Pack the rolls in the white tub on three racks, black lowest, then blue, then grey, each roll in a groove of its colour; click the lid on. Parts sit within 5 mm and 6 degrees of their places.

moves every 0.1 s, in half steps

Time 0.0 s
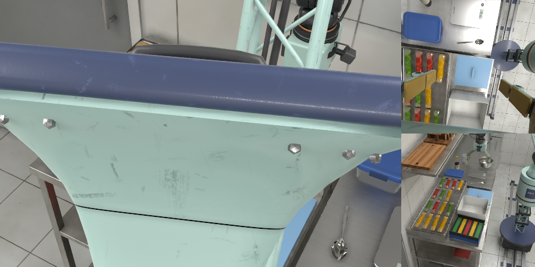C544 R561713485500600500452500412176e536541410

hold
B502500500
B508500500
B517500500
B526500500
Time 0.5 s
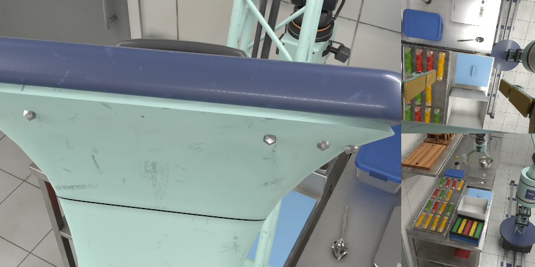C544 R557713487500600500452500412176e533541411

B534500500
B541500500
B547500500
B553500500
B558500500
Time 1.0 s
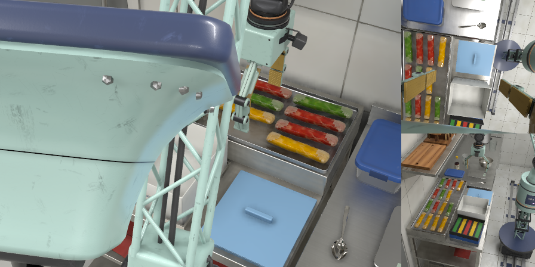C544 R535713499500600500452500412176e513541422

B562500500
B565500500
B566500500
B566500500
B566499500
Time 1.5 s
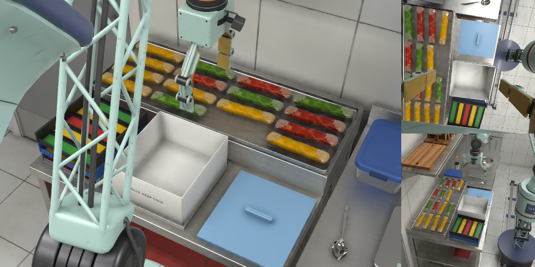C544 R504713516500600500452500412176e482541439

B564499500
B561500500
B557501500
B553500500
B547499500
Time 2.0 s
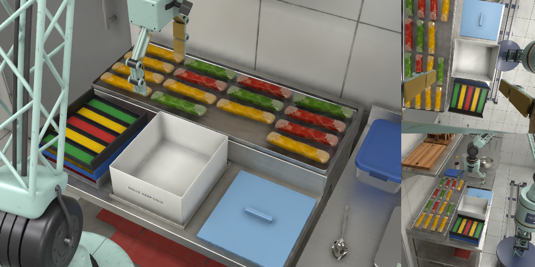C544 R476713531500600500452500412176e454541455

B541500500
B533500500
B525500500
B517500500
B509500500
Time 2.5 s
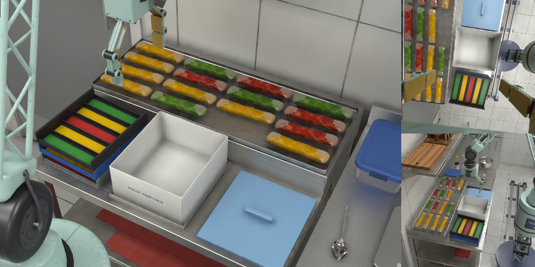C544 R464713538500600500452500412176e439541463

hold
hold
hold
hold
hold
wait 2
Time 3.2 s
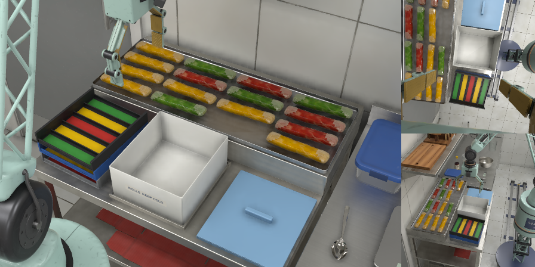C544 R464713538500600500452500412176e439541463

R500498500e498504493
Re497508490
Re496512488
Re496512488
Re494516485
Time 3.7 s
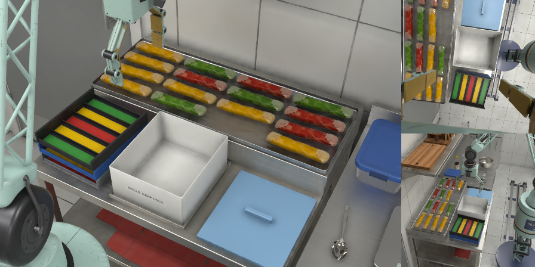C544 R464713538500600500452500412176e438543461

Re495516484
Re494520481
Re494522481
Re493524478
Re493526478
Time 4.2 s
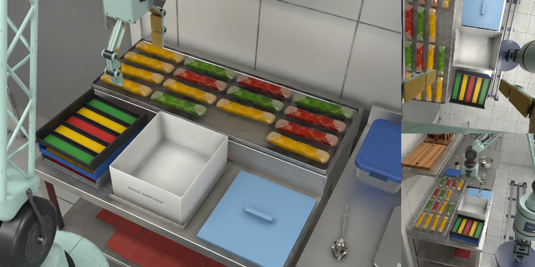C544 R464713538500600500452500412176e436549455

Re491528476
Re491530476
R500500500e493532477
Re493532477
Re493532478
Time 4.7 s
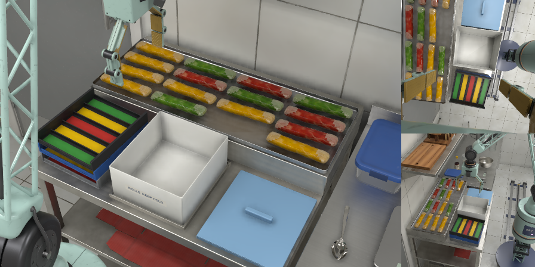C544 R464713538500600500452500412176e434557449

Re493532478
Re494534481
Re494534481
Re494534481
Re494534481
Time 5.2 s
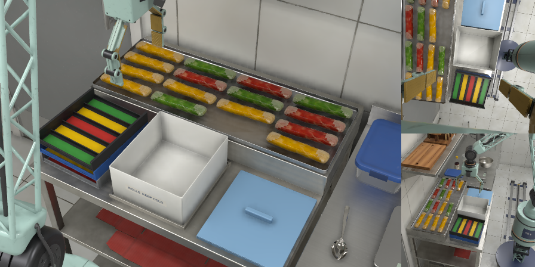C544 R464713538500600500452500412176e432566443

Re493536483
Re493536483
Re495536484
Re494536485
Re494536485
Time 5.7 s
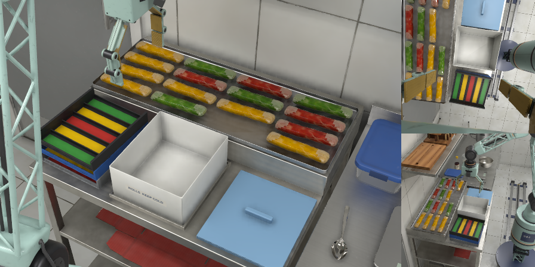C544 R464713538500600500452500412176e431575438

Re494536485
Re496536486
R500502500e496536488
Re496538488
Re496538488
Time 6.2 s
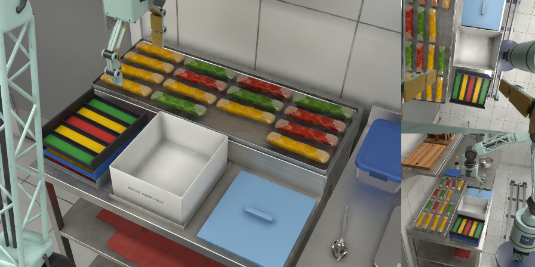C544 R464713538500600500452500412176e429585434

Re497532490
Re498524493
R500502500e499520496
Re499518497
hold
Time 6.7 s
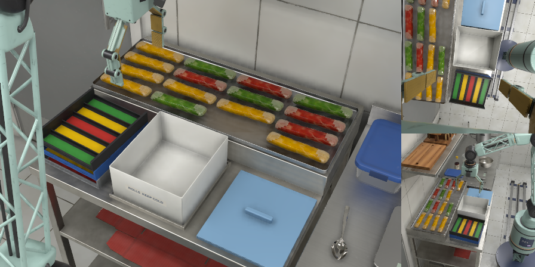C544 R464713538500600500452500412176e428592431

Re499510497
hold
hold
hold
hold
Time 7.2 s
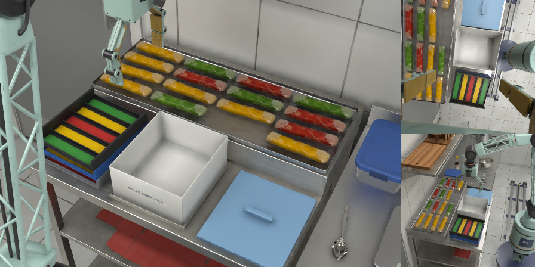C544 R464713538500600500452500412176e428593431

R509524516500500500460
R521548532500500500460
R530570548500500500460
R534578554500500500460
R537584559500498500460
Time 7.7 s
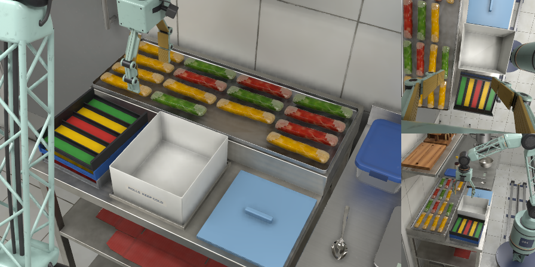C544 R470729549499600499452499412132e434597445

R538588562503498499460
R538586562503500497460
R539586560503500499460
R536586561503500499460
R537582559505500497472
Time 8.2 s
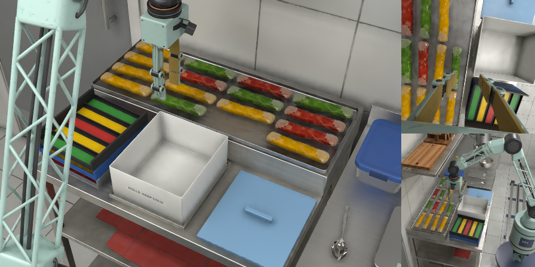C544 R480752565499600498453498412061e444608469

R533574553505498497500
R529562544
R521544532
R514530522
R507512511
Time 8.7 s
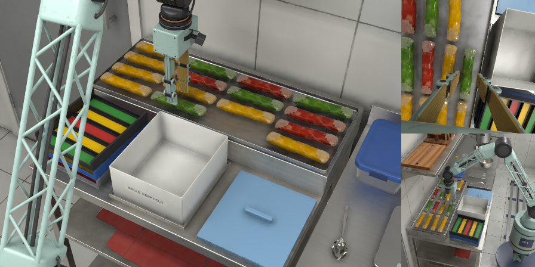C544 R486765574499600499454499411054e450617482

hold
hold
hold
R500518500
R500532500
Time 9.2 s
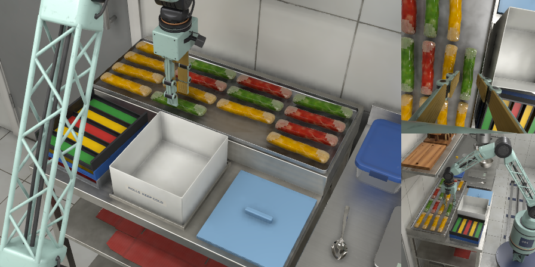C544 R486768574500600500454500411054e450617483

R499534502
R498522499500500500493
R498512499
R500508500500500500480
hold
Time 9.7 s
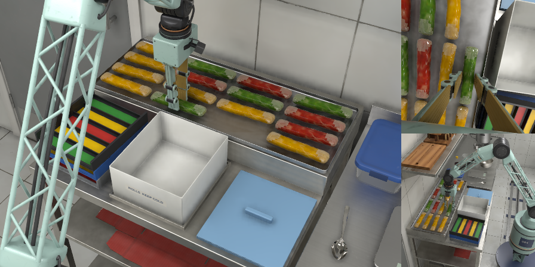C544 R486772575500600500454500411038e451619485

R500504500
hold
hold
R502474501500500500497
R496446499
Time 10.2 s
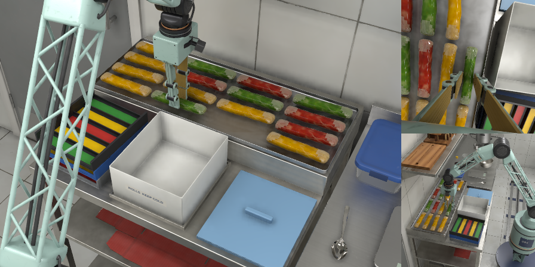C544 R486769575500600500454500411034e451618484

R472436495500500500496
R444450496500502500509
R420476492498504499500
R404494491500506500500
R399504491500506500500
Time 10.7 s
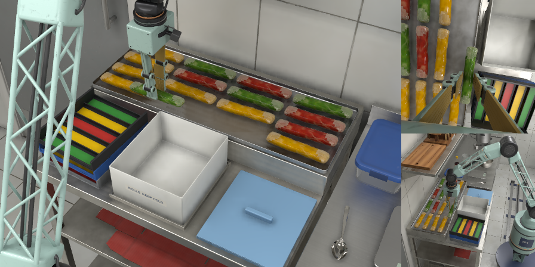C544 R467761573501600501450501413034e441612477

R400504489499506502500
R406504489
R443504493499502504500
R480500497
hold
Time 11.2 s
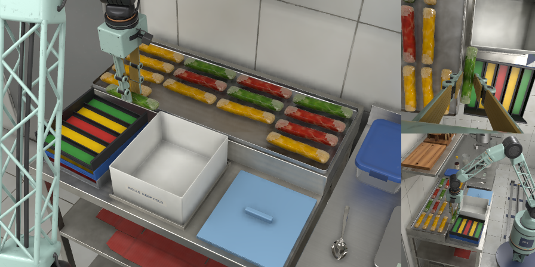C544 R451761571501600500448501415035e432609475

hold
R500500500500500500500
hold
hold
hold
hold
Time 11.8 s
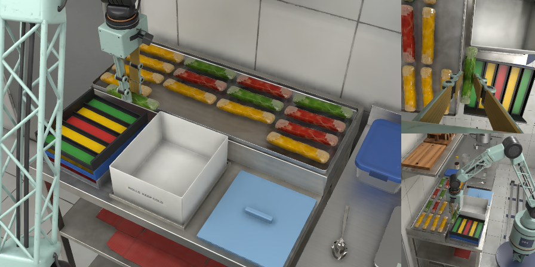C544 R451762571501600500448501415034e432610475

R478500497
R455500495500502500500
R442500495500504500500
R449500495
R458500494499502502500
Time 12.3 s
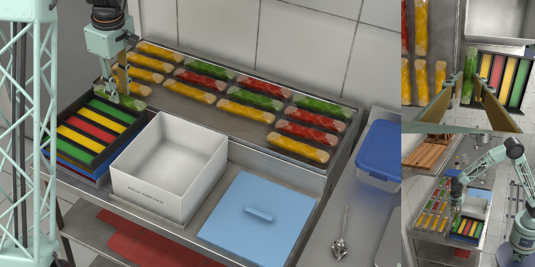C544 R441762570501600500447501415034e427609474

R472500497
R485500499
hold
hold
hold
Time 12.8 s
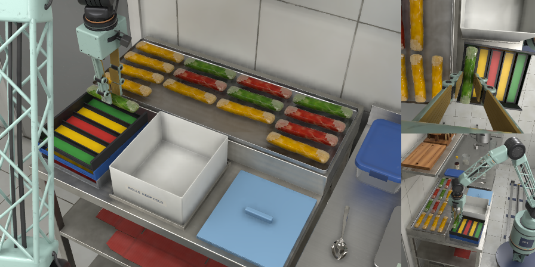C544 R437762569500600500446500416034e426608474

R500518500
R500536500
R500542500
R500532500
R500524500
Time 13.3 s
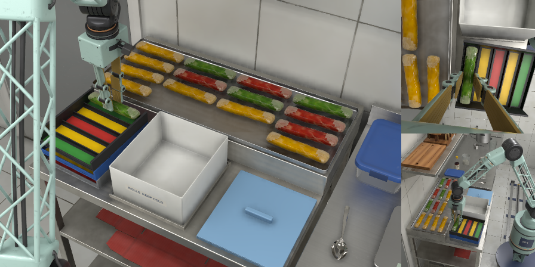C544 R437769569500600500446500416034e426611478

R500520500500500500506
R500510500
R500504500
hold
hold
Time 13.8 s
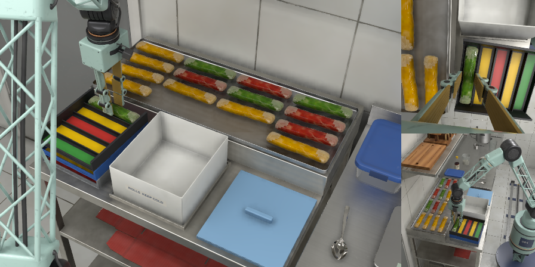C544 R437772569500600500446500416041e427612480

hold
R500476500
R505454504500500500514
R530450519
R557466538
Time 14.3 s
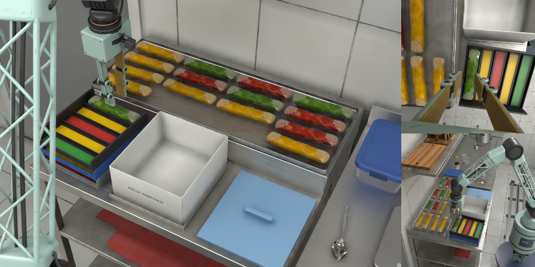C544 R439765571500600500446501416041e427610477

R577482554499498502500
R586494559500496500500
R589504560
R589504560501498498500
R591504561
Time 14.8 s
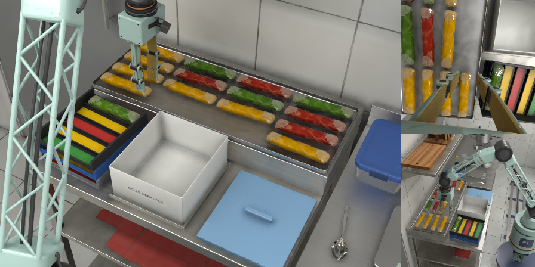C544 R464762588499600499448498415055e439618488

R589508562503496497500
R589508560503496497500
R589508560
R591508563503498497500
R591506563503496497500
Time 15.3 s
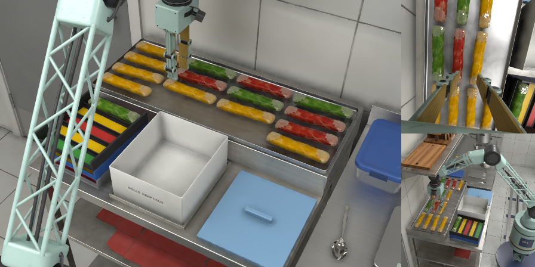C544 R488764604499600499450498413055e452631501

R589508560503496497500
R586508559
R575508553503498497500
R566510543
R547514531503498497500
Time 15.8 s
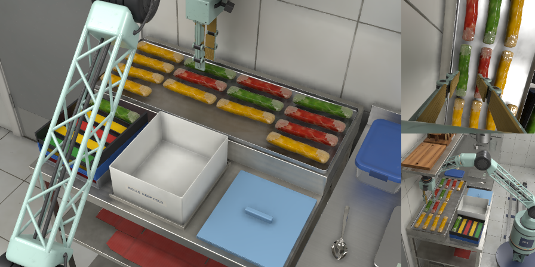C544 R508765618499600499452498412055e465647513

R529514520
R513508511
hold
hold
R498502499
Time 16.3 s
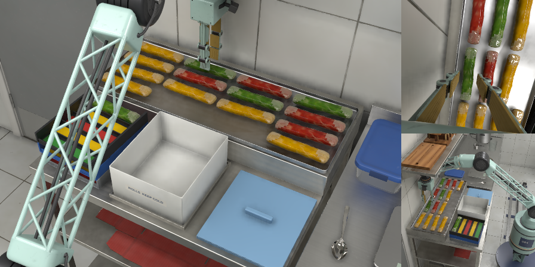C544 R510767619500600500453500412055e467650515

R500504500
R500512500
R500522500
R500524500500498500500
R500518500500498500494
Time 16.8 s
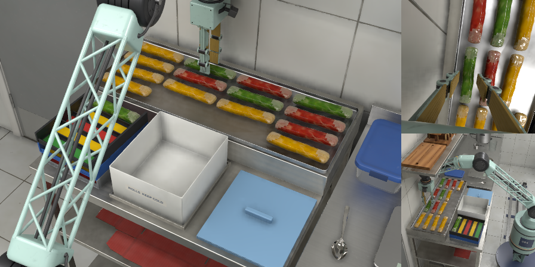C544 R510771619500600500454500411055e467651515

R501510498
R500506500500500500479
R500504500
hold
hold
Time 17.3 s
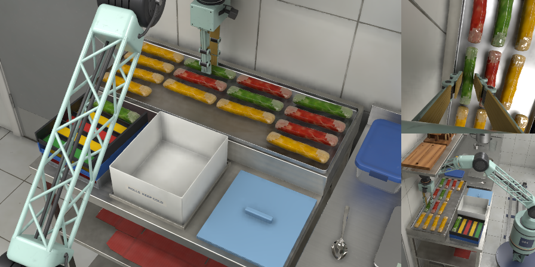C544 R510772619500600500454500411035e467651516

hold
hold
R500474500505500497500
R497448497510500495500
R473440474510502495500
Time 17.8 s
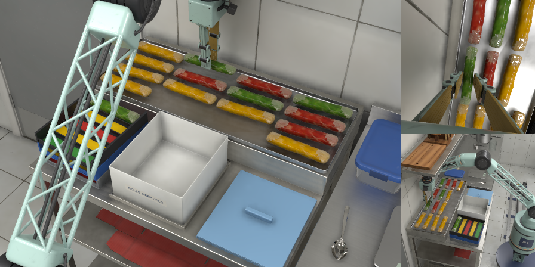C544 R510765619502600505453505412035e465647512

R448460453508502496500
R430478438501502498500
R423484429496502501500
R420494431492502504500
R421494427490502505500
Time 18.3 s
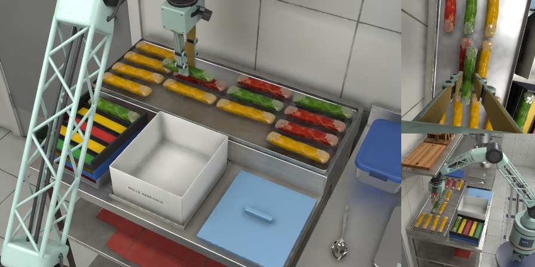C544 R492761603503600506452507413035e453628497

R421494429489500507500
R421494429489502507500
R421492429
R421496429
R421496429495502503500
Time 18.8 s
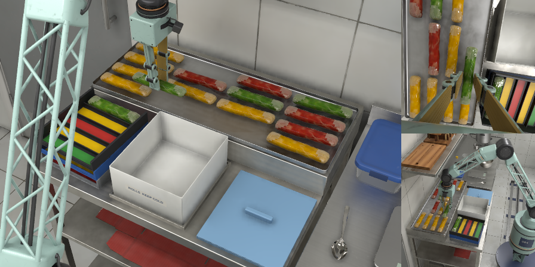C544 R469760582501600502450502413035e442616484

R423498429
R421500429
R421500429497502503500
R420500431
R422500431497502503500
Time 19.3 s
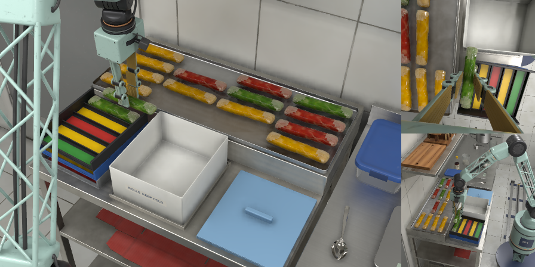C544 R448760562501600502449502414035e431606469

R422502431
R421502429497502503500
R421502429
R421500429495502503500
R422502431
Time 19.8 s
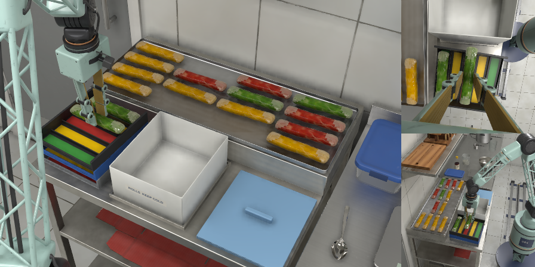C544 R429761545502600502447502415035e421599454

R424502432497502503500
R434500440
R443500449
R458502467
R472500478
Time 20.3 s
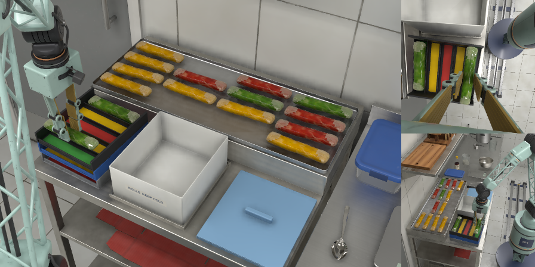C544 R412762529502600502446502416035e415596443

R486500491
R496498499497502503500
hold
hold
R499518502
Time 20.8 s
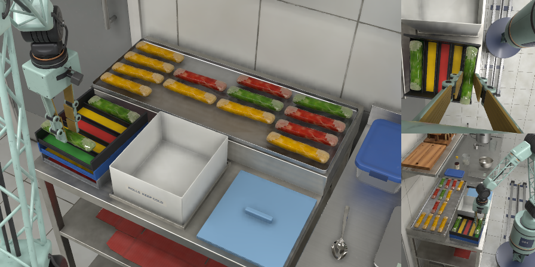C544 R411762529500600500445500416035e415596443

R499536502
R499542502
R498534499
R500528500
R500522500500500500505
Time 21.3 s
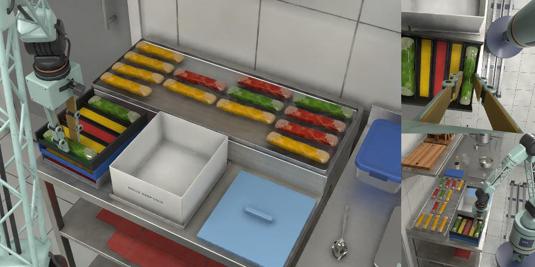C544 R411772529500600500445500416035e415598451

hold
R500502500
hold
hold
hold
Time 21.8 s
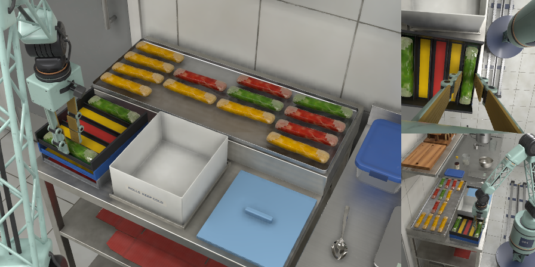C544 R411773529500600500445500416040e415599452

R500478500
R501460503500500500526
R514458520
R528474543
R539490560
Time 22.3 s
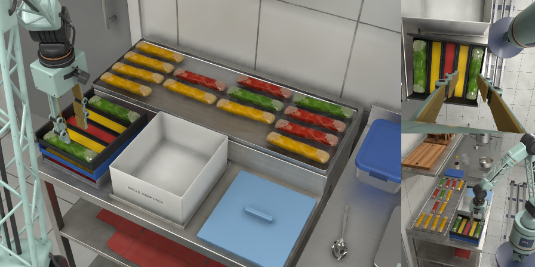C544 R415765535500600500446500416065e416598449

R543500565
R540504562
R532502549
R523502533
R516502522
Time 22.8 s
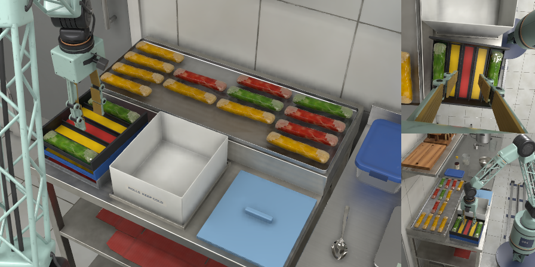C544 R423765548499600499446498416066e420602461

R507500511
R503500505
hold
hold
R500516500
